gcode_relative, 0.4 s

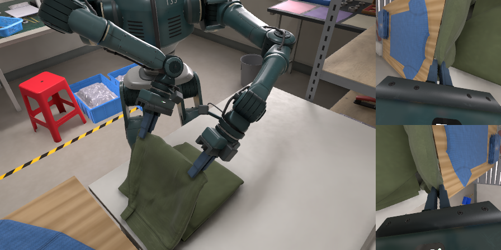R 435 -86 991, 45 -48 -75, 41 -63 66, 7. L 609 26 990, 16 -66 -73, -40 64 -66, 7. Base. Camera 1069 -60 1525, -76 12 -63, 19 98 -4

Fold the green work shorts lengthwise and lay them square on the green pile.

T1 G91 G1 X-15.6 Y24.0 Z-12.2 A0.8 B0.4 C0.1 S6.9
T2 G91 G1 X-15.3 Y24.0 Z-12.7 A0.8 B0.4 C-0.1 S6.3
